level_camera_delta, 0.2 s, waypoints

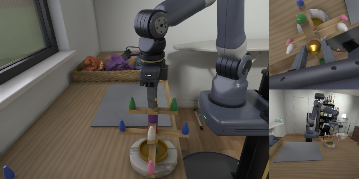R 40 282 491, 0 100 0, 25 0 97, 35. Camera 524, -2 44 90, 100 5 0

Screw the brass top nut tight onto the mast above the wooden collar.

R500500500500450500500
